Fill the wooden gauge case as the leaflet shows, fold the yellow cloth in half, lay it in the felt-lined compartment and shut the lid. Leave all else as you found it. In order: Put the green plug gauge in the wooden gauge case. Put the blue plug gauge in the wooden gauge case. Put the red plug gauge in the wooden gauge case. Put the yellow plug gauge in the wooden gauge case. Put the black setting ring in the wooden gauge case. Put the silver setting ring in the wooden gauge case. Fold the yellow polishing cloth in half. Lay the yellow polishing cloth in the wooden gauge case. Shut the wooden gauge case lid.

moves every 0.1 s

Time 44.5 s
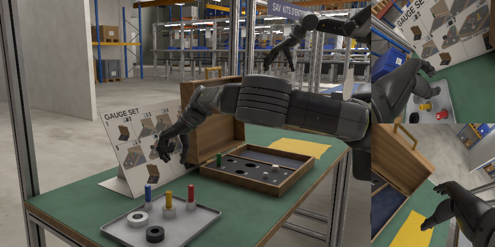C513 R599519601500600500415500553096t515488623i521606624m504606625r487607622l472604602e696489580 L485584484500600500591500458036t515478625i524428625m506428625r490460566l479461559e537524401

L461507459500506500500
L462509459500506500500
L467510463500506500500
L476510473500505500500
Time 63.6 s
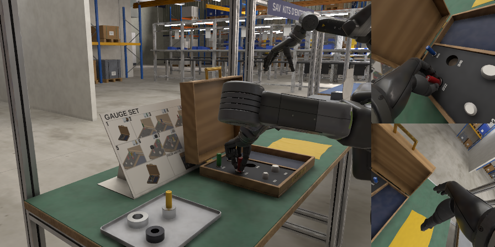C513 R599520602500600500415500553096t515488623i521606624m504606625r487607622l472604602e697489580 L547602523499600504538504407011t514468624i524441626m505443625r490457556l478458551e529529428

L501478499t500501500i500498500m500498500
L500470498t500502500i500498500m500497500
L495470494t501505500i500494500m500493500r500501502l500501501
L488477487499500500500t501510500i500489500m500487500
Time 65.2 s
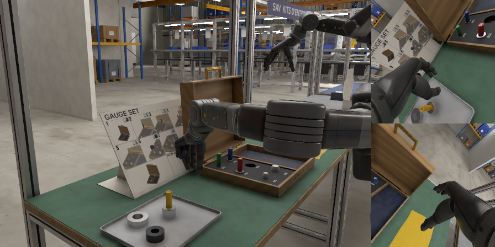C513 R599519601500600500415500553096t515488623i521606624m504606625r487607622l472604602e697489580 L502587475500600501538501407036t515479624i524428626m506428625r490459566l479461559e545532383

L462501461
L465503463
L472505471499500501500
L481505481
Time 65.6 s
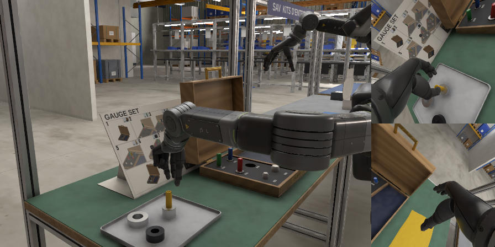C513 R599519601500600500415500553096t515488623i521606624m504606625r487607622l472604602e697489580 L488588460500600500538501407036t515479624i524428626m506428625r490459566l479461559e547536380

L491503491
hold
hold
hold
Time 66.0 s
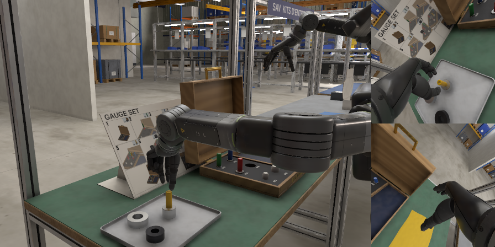C513 R599519601500600500415500553096t515488623i521606624m504606625r487607622l472604602e697489580 L486589458499600500538500407036t515479624i524428626m506428625r490459566l479461559e547536380

hold
hold
L501499502
hold
hold
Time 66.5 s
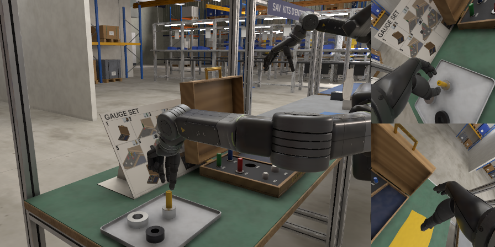C513 R599519601500600500415500553096t515488623i521606624m504606625r487607622l472604602e697489580 L486589458499600500538500407036t515479624i524428626m506428625r490459566l479461559e547536380

hold
L501512500500500499500t500497500i500504500m500503500e498499501
L500525500t500495500i500506500m500505500e498500502
L500532499t500495500i500506500e497504503
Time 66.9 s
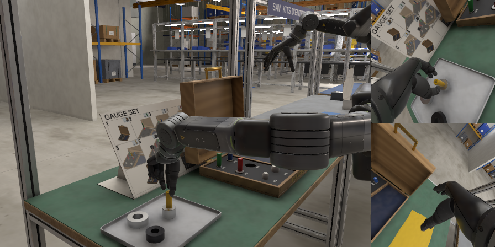C513 R599519601500600500415500553096t515488623i521606624m504606625r487607622l472604602e696489580 L486596458500600500538500407029t515476624i524433626m506431625r490459566l479461559e546536381

L500530500t500495500i500506500m500505500e498507502
L501523500t500496500i500506500m500505500
L501513500t500496500i500506500m500505500
L501505500t500496500i500506500m500505500
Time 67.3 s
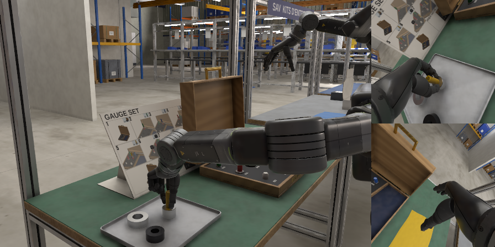C513 R599519601500600500415500553096t515488623i521606624m504606625r487607622l472604602e696489580 L486605458500600500538500407017t515471624i524440626m506437625r490459566l479461559e545538381

Lt500495500i500505500m500505500
Lt500495500m500505500
Lt500498499i500503499m500501499
Lt501493498i499505498m500502499r500500499l500500499
Lt501488496i498507497m500504497r500500497l501500497
Lt501487496m500505498
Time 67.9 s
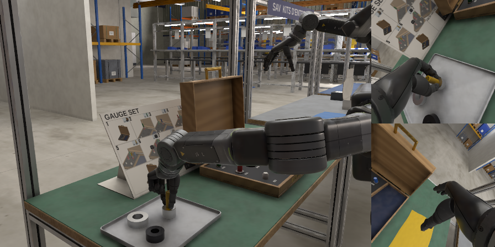C513 R599519601500600500415500553096t515488623i521606624m504606625r487607622l472604602e696489580 L486605458500600500537500407011t515468624i524443626m506441625r490459564l479461558e545538382

Lt501487496i499507498m500506498r500500497l501499497
L501497500m500505498r500500497l500500498
L501491501l500500498
L504484504r499500497l500500498
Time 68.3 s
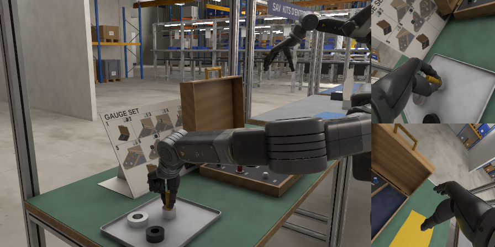C513 R599519601500600500415500553096t515488623i521606624m504606625r487607622l472604602e696489580 L486604458500600500537500407010t515467624i524444626m506441625r491459561l479461555e545538381

L512479514500501500500t502486496i498507497m499506497l500499498
L523479524t502485495i498508497m499507497r500499497l500499498
L531479534t502483495m500508497l500499498
L535479539500501500500t502482494i497509497r500499498e494487510
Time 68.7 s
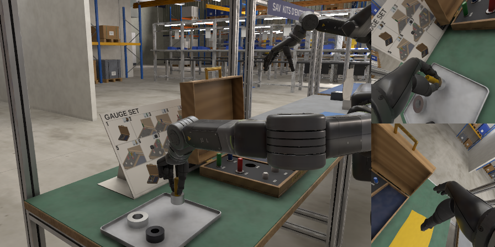C513 R599519601500600500415500553096t515488623i521606624m504606625r487607622l472604602e696489580 L494596467500600500537500407009t515466624i525444625m506441625r490459558l479459552e545536382

L536480541m500508496l500499499e493484515
L537480541500502500500t502483494i497510496m499509495r499499499l500499499e491483518
L538482540e490485521
L537480541500501499500e490482523
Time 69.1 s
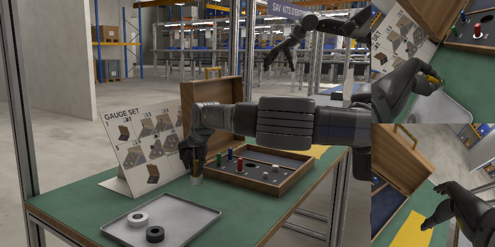C513 R599519601500600500415500553096t515488623i521606624m504606625r487607622l472604602e696489580 L508589484500600499535499406009t515466624i524444626m506441625r490458556l478458551e541529389

L538481541500501499500e489482528
L537481540e490481530
L538483539500502500500e492478533
L538484540
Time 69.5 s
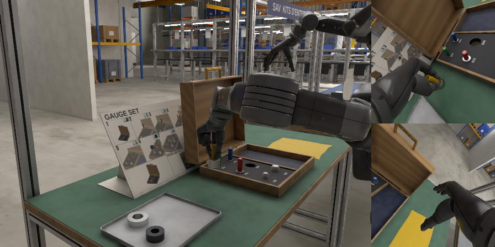C513 R599520601500600500415500553096t515488623i521606624m504606625r487607622l472604602e696489580 L524582501501600499533499406009t515466624i524444626m506441625r490458556l478458551e537521402

L538485541501502500500
L539487541501502500500
L540492540500502500500e498481546
L540496540500502500500e500483549
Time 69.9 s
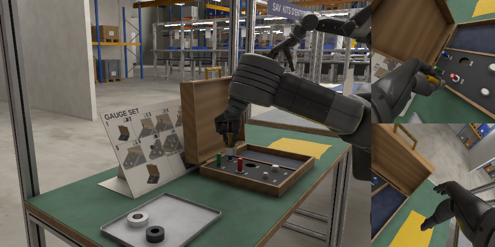C513 R599519602500600500415500553096t515488623i521606624m504606625r487607622l472604602e696489580 L539578519501600499530499405009t515466624i524444626m506441625r490458556l478458551e535513419

L538502540501502500500e501490550
L538510538501503500500e503494551
L535523533501503500500e502504549
L529529527501502501500e501512544
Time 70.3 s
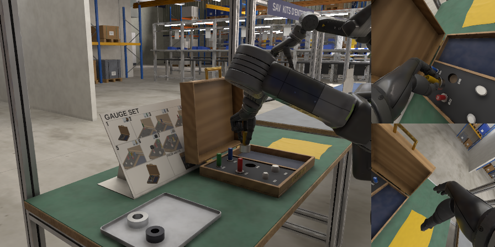C513 R600520602500600500415500553096t515488623i521606624m504606625r487607622l472604602e696489580 L555583535501600499527499404009t515466624i524444626m506441625r490458556l478458551e535511440

L519528517501501500500e499513529
L509521507501501500500
L503511501
L501505499
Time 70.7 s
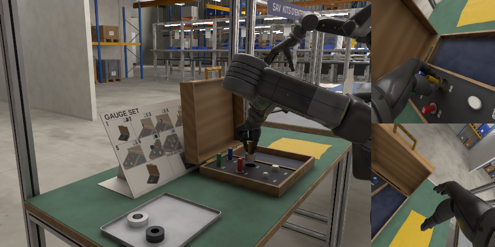C513 R599519602500600500415500553096t515488623i521606624m504606625r487607622l472604602e696489580 L560593540501600499525499403009t515466624i524444626m505441625r490458556l478458551e535516449

hold
hold
hold
hold
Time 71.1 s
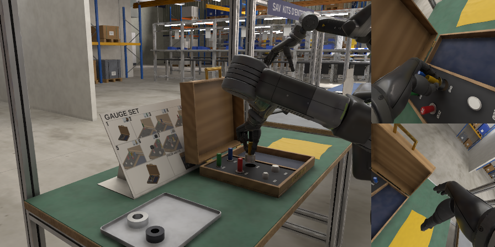C513 R599520602500600500415500553096t515488623i521606624m504606625r487607622l472604602e697489580 L560593540501600500525500403009t515466624i524444626m506441625r490458556l478458551e535516449

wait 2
L500498498
L500498497
L500498497m500508497r500499499
hold
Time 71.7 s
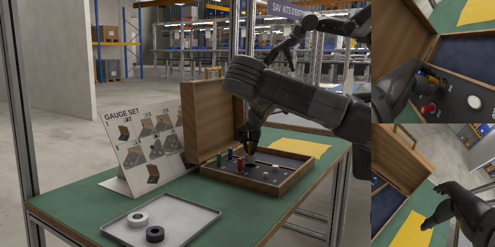C513 R599520602500600500415500553096t515488623i521606624m504606625r487607622l472604602e697489580 L560593540501600500525500403009t515466624i524444626m506441625r490457556l478458551e535516449

hold
hold
L501502498502500499500
L502506497503500498500
L502510496503500498500
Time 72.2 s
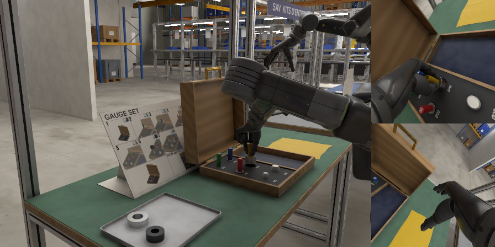C513 R600520602500600500415500553096t515488623i521606624m504606625r487607622l472604602e697489580 L560595540502600502525501403009t515466624i524444626m506441625r490457556l478458551e534518448

L501510498
L500512499
L500512499
L501514497
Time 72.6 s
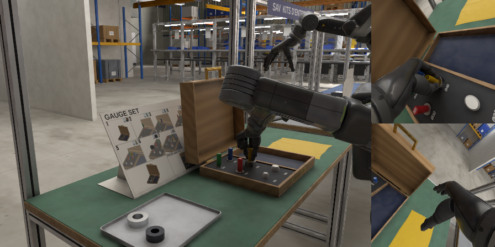C513 R599520602500600500415500553096t515488623i521606624m504606625r487607622l472604602e697489580 L560601540503600503525502403009t515466624i524444626m506441625r490457556l478458551e532524448

L500509498
L500504498
hold
hold
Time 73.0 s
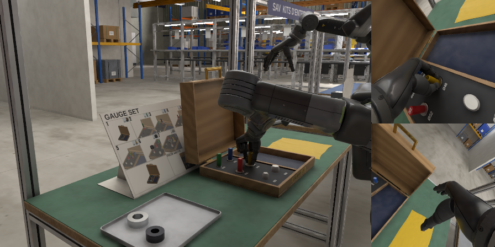C513 R599519602500600500415500553096t515488623i521606624m504606625r487607622l472604602e697489580 L560603539503600503525502403009t515466624i524444626m506441625r490457556l478458551e532525448

L501497499t501492497i499505498m500504498
L501495499t500501500i500501500m500501500
L500491499i500499500m500499500
L500486499t500501500i500498500m500498500e503488499
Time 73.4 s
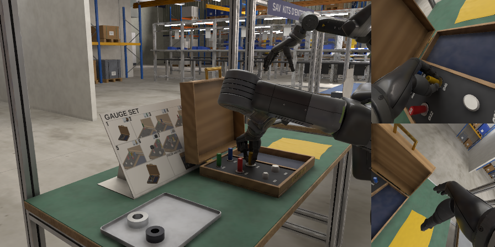C513 R599520602500600500415500553096t515488623i521606624m504606625r487607622l472604602e697489580 L560602540503600503525502403012t515468624i524443626m505440626r490457556l478458551e532524448

L500477498t500501500i500498500m500498500e504481497
L500470497t500502500i500497500m500497500e506478494
L494471494500501500500t500508500i500488499m500492500r500501504l500501503e504481487
L487478487t500513500i499485499m500487499e502487481
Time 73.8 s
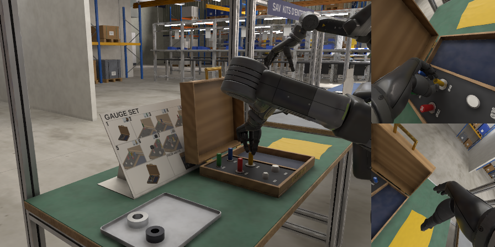C513 R600520602500600499415500553096t515488623i521606624m504606625r487607622l472604602e696489580 L560592539503600503525502403020t515471624i524438626m506435626r490457557l478458551e534516445

L475483477500502500500t500517500i500482500m501484500r500502507l501502506e499492467
L466485468500502500500t500518500i500483500m501483500l500501503e498496456
L461489461499502500500t500512500r500499503l500500503e498502450
L462492459500502500500m500494500r500500502l500500502e501504450
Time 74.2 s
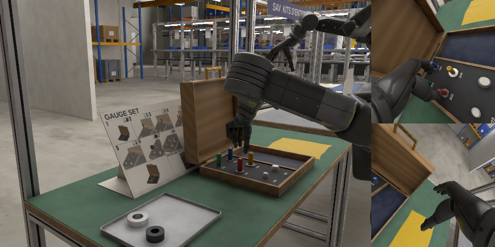C513 R599519602500600500415500553096t515488623i521606624m504606625r487607622l472604602e696489580 L547586527502600503523502403060t515491624i524416625m506416625r490459563l478460556e533515428

L462496458500502501500r500500502
L462498457499502501500
L463500456499502501500l501500501
L465502455499502500500r500501501
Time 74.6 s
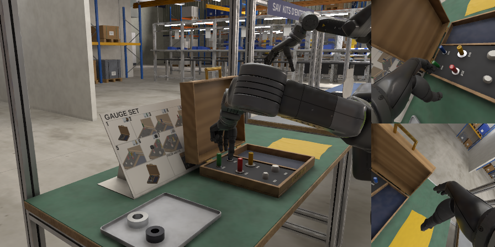C513 R599519602500600500415500553096t515488623i521606624m504606625r487607622l472604602e697489580 L531585509502600503520502402064t515493624i524415625m506414625r490459565l478460558e535520408

L466504453499502500500e511518457
L466505453499502501500l500501501e513516461
L468506453499502501500
L469508453499502500500
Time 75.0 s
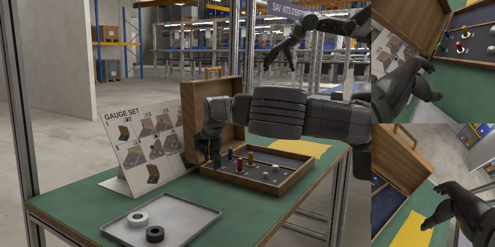C513 R599519601500600500415500553096t515488623i521606624m504606625r487607622l472604602e697489580 L516588487501600502517501401064t515493624i524415625m506414625r490460566l478461560e542530388

L469508454499502500500
L469508453499502501500
L470507453
L470507453e511510483
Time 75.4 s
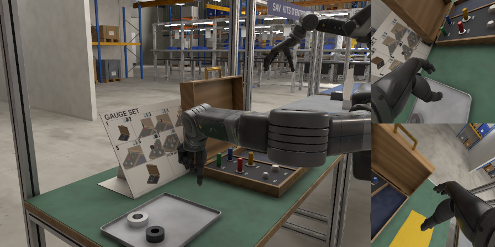C513 R599519601500600500415500553096t515488623i521606624m504606625r487607622l472604602e697489580 L505591470501600501515501401064t515493624i524415625m506414625r490460566l478461560e546535380

L469507454499501500500e509506487
L469507454e507505491
L469507454499501501500e505505494
L468506454499501501500
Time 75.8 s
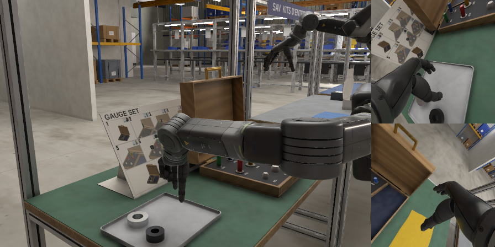C513 R599519601500600500415500553096t515488623i521606624m504606625r487607622l472604602e697489580 L492594450501600501514500401064t515493624i524415625m506414625r490460566l478461560e550538376

L468506455
L470506458499501500500
L476507468
L483507479499501501500
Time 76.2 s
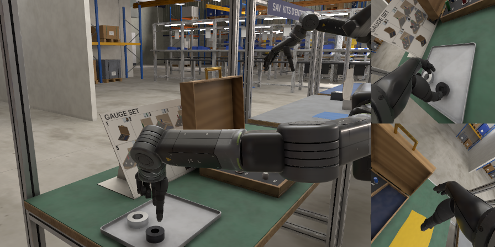C513 R599519601500600500415500553096t515488623i521606624m504606625r487607622l472604602e697489580 L480597433501600500513500401064t515493624i524415625m506414625r490460566l478461560e548540377

L492504490
hold
hold
L501498501500500500500
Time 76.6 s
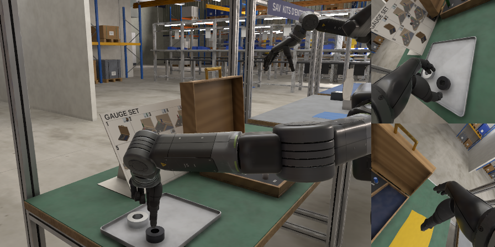C513 R599519601500600500415500553096t515488623i521606624m504606625r487607622l472604602e697489580 L477599430500600499512500401064t515493624i524415625m506414625r490460566l478461560e548540378

hold
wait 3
L501499501
L501499502
hold
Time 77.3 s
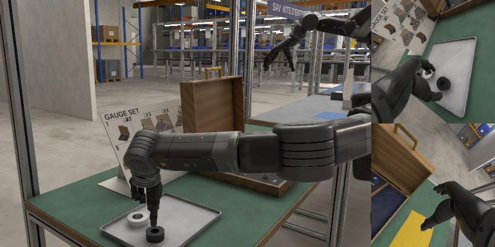C513 R599519601500600500415500553096t515488623i521606624m504606625r487607622l472604602e696489580 L477598431500600500512500401064t515493624i524415625m506414625r490460566l478461560e548540378

hold
hold
L502510500t500495500i500506500m500505500
L503520500t500489500i500511500m500511500
L503526500t500488500i500512500m500512500e497504502
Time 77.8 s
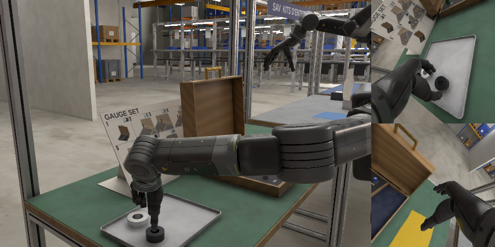C513 R599519601500600500415500553096t515488623i521606624m504606625r487607622l472604602e697489580 L478603431500600499512499401054t515488624i524420625m506419626r490460566l478461560e547541379

L501525500t500498500i500501500m500501500e498503503
L500519500t501492499i499503500m500503499r500500499l501499499e496503504
L501511500t500498500i500502500m500503500r500499500l501500500
L501504501t501495499m500505499
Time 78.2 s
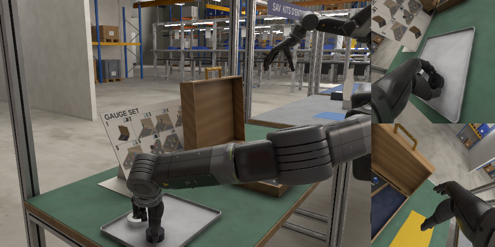C513 R599519601500600500415500553096t515488623i521606624m504606625r487607622l472604602e696489580 L478611431500600500512500401043t515482624i524425625m506424625r490460565l479461559e546542380

Lt501488498i500507499m500507498r500500497l500500498
Lt501480496i499509498m500509497r500500497
Lr500500497l501500497
Lt501480496i499510498m500510498r500500497l501499498
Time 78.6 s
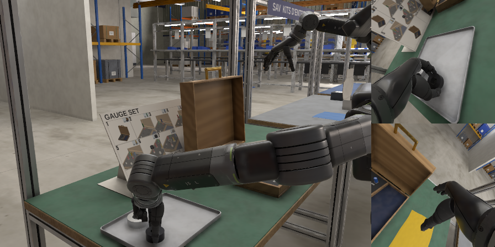C513 R599519601500600500415500553096t515488623i521606624m504606625r487607622l472604602e696489580 L478611431500600500512500401040t515482624i524427625m506426625r490460563l479461557e546542380

Ll501499498
Lr500500497l500500498
L502493502r500500497l500500498
L506487505500501500500
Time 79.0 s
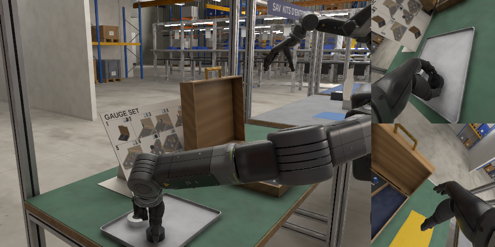C513 R599519601500600500415500553096t515488623i521606624m504606625r487607622l472604602e696489580 L479610431500600499512499401040t515482624i524427625m507426625r490460559l479460554e547542380

L516484515r500499497l500499498
L527484524500502500500
L535485532500502500500
L539485536500502500500t502480496r500499499l500499499
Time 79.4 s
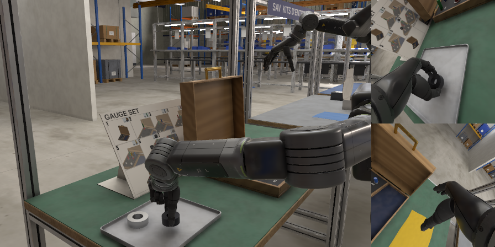C513 R599519601500600500415500553096t515488623i521606624m504606625r487607622l472604602e696489580 L490605442500600499509499400040t515482624i524427625m507426625r490459557l479459552e550541375

L541487537500502500500
L541488537501503500500e504497495
L542489536500503499500i498509499r499499499l500500499e501495499
L542489536500503499500e498494502
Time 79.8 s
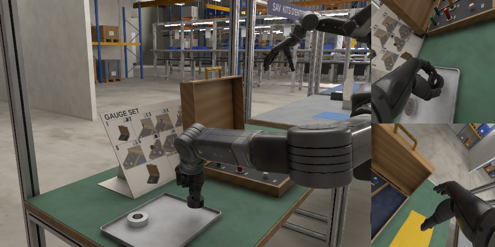C513 R599519601500600500415500553096t515488623i521606624m504606625r487607622l472604602e697489580 L507600457500600499506499400040t515482624i524427625m507426625r490458556l478458551e552540373

L543490536500504499500
L543489536501505500500t502482496i499509498r500499500
L543489535501505500500t502483497i499508498m499509497
L542490534500504500500t501484497
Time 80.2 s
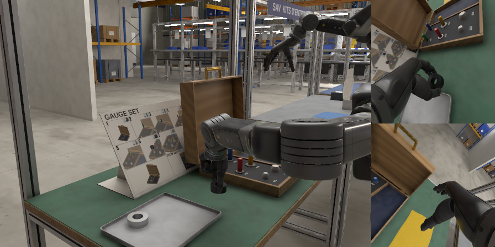C513 R599519601500600500415500553096t515488623i521606624m504606625r487607622l472604602e697489580 L524597472500600499499499400040t516482624i524427625m506426625r490457556l478458551e550538376

Re500501500 L543490535500504500500e486486519
L543490534500505500500t501483497m500508498e485483522
L543490535500505500500t501482497e483483526
L543491535501504499500e483483530
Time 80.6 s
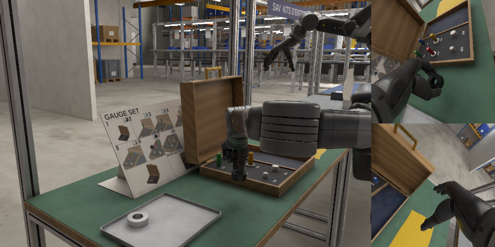C513 R599519601500600500415500553096t515488623i521606624m504606625r487607622l472604602e696489580 L542593487500600499493499400040t516482624i524427625m506426625r490457556l478458551e543532385

L543492535501504499500
L542493534501503500500
L542494534500503500500t500483497
L540496532500503500500
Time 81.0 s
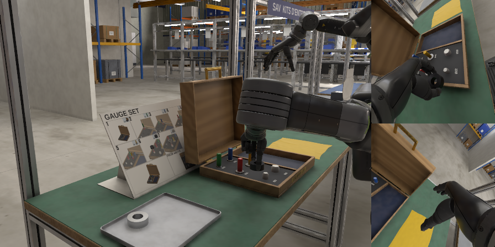C513 R599519601500600500415500553096t515488623i521606624m504606625r487607622l472604602e696489580 L559591501500600499488499401040t516482624i524427625m506426625r490457556l478458551e536525402

L531500525501502500500t500484497e491488539
L520502516501501500500t500485497
L510502508i499507499
L504500502t500484497
